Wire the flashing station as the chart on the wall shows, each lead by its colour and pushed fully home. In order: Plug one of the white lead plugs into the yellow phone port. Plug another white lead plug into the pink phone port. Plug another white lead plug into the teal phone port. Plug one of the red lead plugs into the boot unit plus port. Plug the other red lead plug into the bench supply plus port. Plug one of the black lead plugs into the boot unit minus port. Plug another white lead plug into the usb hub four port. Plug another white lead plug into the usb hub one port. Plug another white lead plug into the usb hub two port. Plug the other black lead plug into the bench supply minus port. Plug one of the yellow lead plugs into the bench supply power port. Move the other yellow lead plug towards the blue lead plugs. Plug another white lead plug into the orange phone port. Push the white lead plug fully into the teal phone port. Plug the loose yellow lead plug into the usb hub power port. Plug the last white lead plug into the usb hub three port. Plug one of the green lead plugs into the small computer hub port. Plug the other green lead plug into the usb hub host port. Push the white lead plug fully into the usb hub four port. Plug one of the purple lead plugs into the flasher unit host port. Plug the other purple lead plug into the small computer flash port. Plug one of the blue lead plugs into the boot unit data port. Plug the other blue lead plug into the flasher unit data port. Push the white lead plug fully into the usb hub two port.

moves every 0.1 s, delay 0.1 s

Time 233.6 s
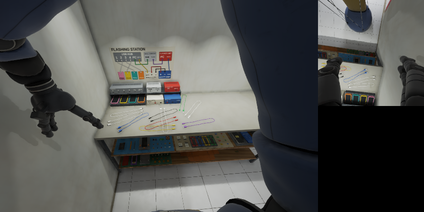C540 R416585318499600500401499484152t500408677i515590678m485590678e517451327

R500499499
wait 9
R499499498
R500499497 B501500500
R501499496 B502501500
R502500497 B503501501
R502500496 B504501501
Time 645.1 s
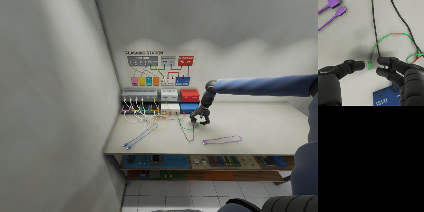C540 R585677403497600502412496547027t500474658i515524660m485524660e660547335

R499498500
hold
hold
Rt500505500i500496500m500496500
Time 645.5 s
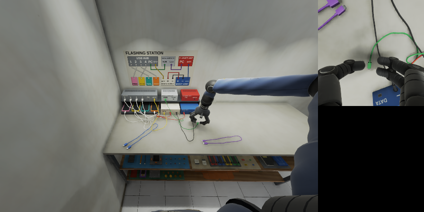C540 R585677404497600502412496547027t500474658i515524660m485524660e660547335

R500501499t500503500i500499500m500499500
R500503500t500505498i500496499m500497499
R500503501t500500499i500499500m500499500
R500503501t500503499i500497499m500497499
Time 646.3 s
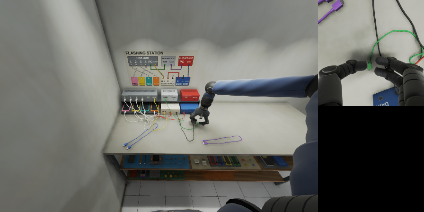C540 R586681405497600502412496547018t500479658i515520660m485520659e659548336

R500504500t500500501i500500501m500500501
R499504500500500500500
R499503500i500501501m500500501
R499503499
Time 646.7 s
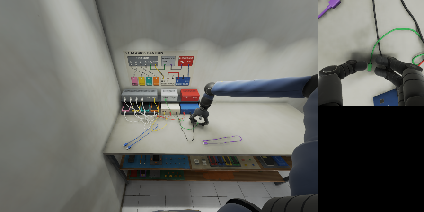C540 R586683405497600501412497548018t500479659i515520661m485520660e659549337

R499504499
R499504499
R499503499
R500503499
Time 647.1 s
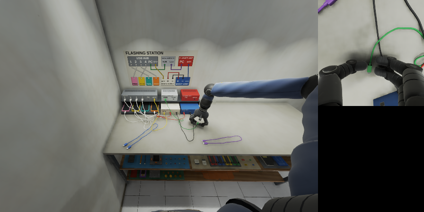C540 R586685406497600502412497547018t500479659i515520661m485519660e658551338

R500502499
hold
R499500499
hold
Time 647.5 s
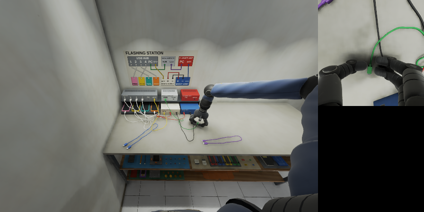C540 R586687406497600502412497547018t500479659i515520661m485519660e658551338

R499500499
hold
R500500499
hold
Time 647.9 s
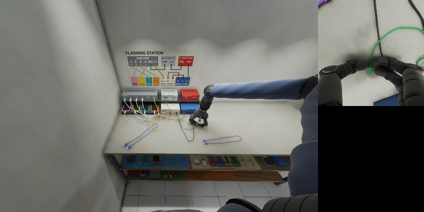C540 R586687406497600502412497547018t500479659i515520661m485519660e658552338

R499500499
R499498499
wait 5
R499499499499501498500
R499498499499501497500t500504500i500495500m500496500
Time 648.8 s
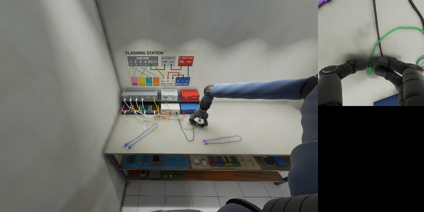C540 R586687406497600502412497547018t500479659i515520661m485519660e658552338

R499498499t500505500m500495500
R499498499500500499500t500505500i500494500m500495500
Rt500504500i500494500m500495500
Rt500503500i500494500m500495500
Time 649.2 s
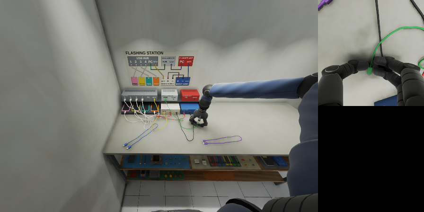C540 R586687405500600501412500548009t500484659i515515661m485515660e656551340

Rt500503500i500494500m500495500
Rt500499499i500494499m500500499
Ri500494499
Rt500499499i500494499
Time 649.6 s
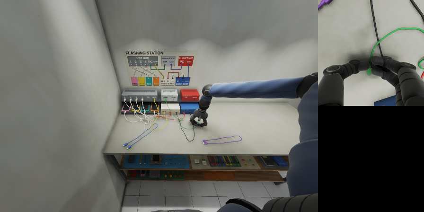C540 R586687405500600501412500548002t500485659i515509661m485512661e656551340

Rt500504498i500498498m500496499
hold
hold
hold
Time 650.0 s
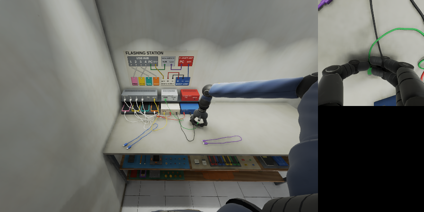C540 R586687405500600501412500548001t500485658i515506660m485511660e656551340

R500499498t500503499
hold
hold
R499497499
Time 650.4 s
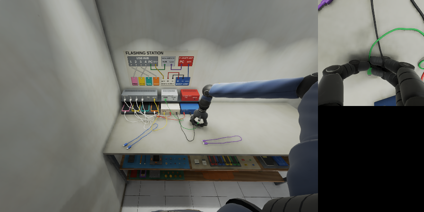C540 R586687405500600501412500548001t500486658i515506659m485511660e656551340

R499489499
R498479499
R494467496500499500500
R488458491500498500500e504484495
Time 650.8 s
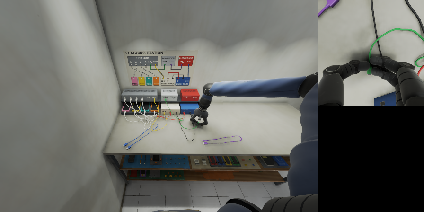C540 R586683405500600501412500548000t500486658i515506659m485511660e657550339

R482453488500497500500e500481498
R477453486500496500500e498481500
R471455486500495500500e495481503
R465460487500495501500e489481508
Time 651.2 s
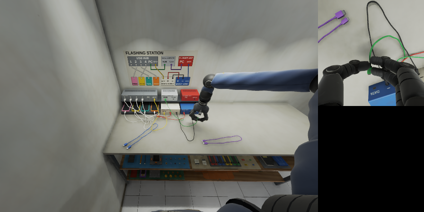C540 R579664401500600502410499544000t500486658i515506659m485511660e658542337

R457468489500494501500e482474514
R451474492500494501500e473474521
R448482495500494501500e470483524
R447488496500494501500
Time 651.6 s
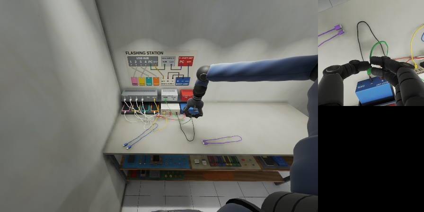C540 R561650397498600503407497536000t500486658i515506659m485511660e650530343

R446492496500494501500
R445493497501495501500
R445493498501495501500e463495525
R445492498501494502500e461495523
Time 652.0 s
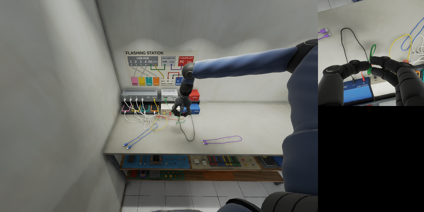C540 R538646396497600504404496528000t500486658i515506659m485511660e635527354

R445493500501494502500e463497521
R446495504501494502500e459499521
R448496511501494502500e458500520
R449498517501494502500e458503519
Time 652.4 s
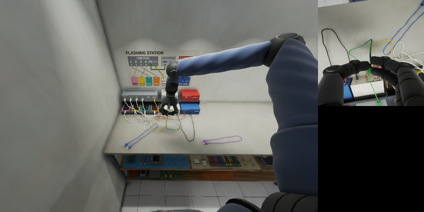C540 R514644397495600504402494520000t500486658i515506659m485511660e616524365

R452501524501494502500e459505517
R456503530501495501500e458506516
R461504534501495501500t500503499e460508514
R464505537501495502500i500498499e462509512
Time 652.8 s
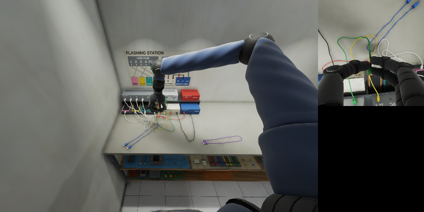C540 R494645407493600504401493511000t500486658i515506659m485510660e597525372

R468507541502496502500t500504498i500497499m500496498e465510510
R473508545502496501500t500504498e465512509
R479509545502497501500t500505498i500496499m500495498e466513508
R484510544t500505497i500496498e469515507
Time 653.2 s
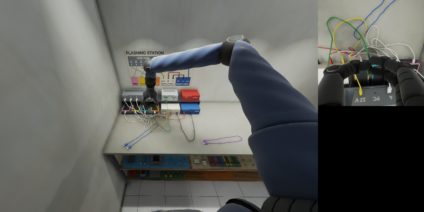C540 R479648425491600504400491504000t500487658i515506660m485511660e579528377

R491508539502499501500t500506497m500494497e477520506
R496507530i500496498m500493497
R499505521t500507496i500495497
R500502514
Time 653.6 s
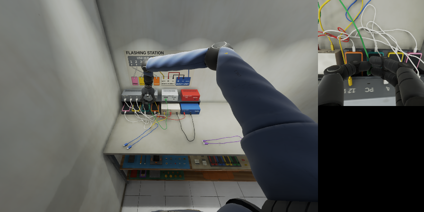C540 R474653442490599504401490502000t500487658i515505660m485511660e568535379

R500501506t500508496i500495497m500492496
Rt500505497i500497498m500494497
Rt500504498i500497499
hold
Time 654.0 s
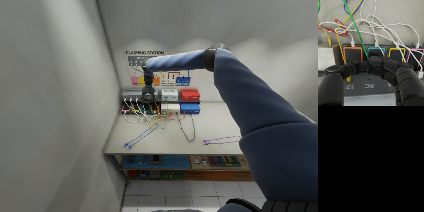C540 R474654446490599505401490502000t500488659i515504659m485510661e566536379

hold
hold
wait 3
R500499500501500504500
R501499502501499509500
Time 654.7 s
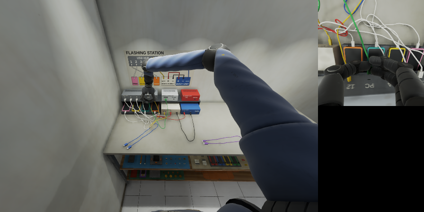C540 R475654446490599505401490502000t500488659i515504660m485510661e567536379

R503500502502499512500t500505497i500497498
R503500503502499513500
R502500502502498514500t500506497i500496498m500493497
R501500502502498514500t500507496i500495497m500492496
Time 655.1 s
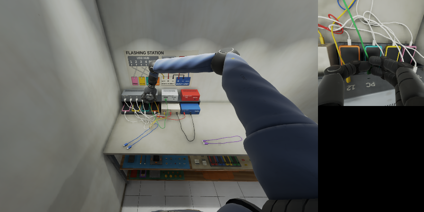C540 R475654448475596507403475500000t500488659i515504660m485510661e580541378

R500499503502499512500t500508496
R500499502502499509500t500509494i500494496m500491495e522513496
R500499500501499505500t500508495i500495497
R500499499t500507496m500492496
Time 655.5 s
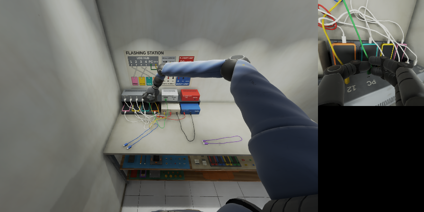C540 R475655449459591509409459497000t500488659i515504660m485510661e593548376

R500500499500500501500t500504498i500498499m500494497
hold
R500498497
R500494490i500497498
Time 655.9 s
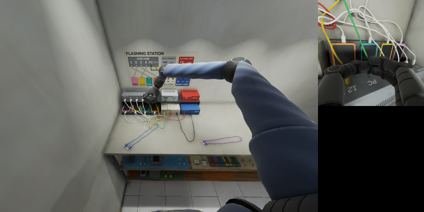C540 R475656449457590509410457497000t500488659i515504660m485510661e595549376

R501491481
R507489469499500498500
R515490460498500495500e516488494
R522493456497499493500t500505497
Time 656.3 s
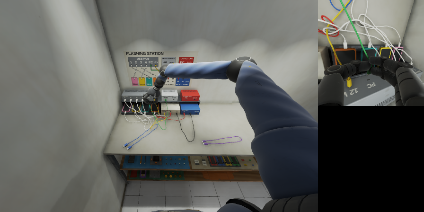C540 R477653441458590509409458497000t500488659i515504660m485510661e600548374

R526495453496499492500t500506497i500496498m500493496
R529498453495499492500t500507496i500495497
R530500454495499492500t500508496m500491495e517489492
R534504457496498492500t500509495i500494496
